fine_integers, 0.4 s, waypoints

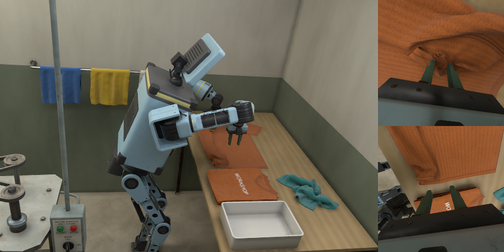R 456 6 960, 0 0 -100, 100 1 0, 43. L 448 447 821, 0 -1 -100, 0 100 -1, 30. Base. Camera -177 -1659 1981, 18 86 -47, 98 -15 11
45623,616,95966,-22035,-22350,59,4299,44793,44697,82054,13,31373,-117,3035,0,0,0

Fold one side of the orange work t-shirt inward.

45631,594,95945,-22035,-22350,58,4299,44654,44865,83940,13,31322,-228,3635,6,-1,0
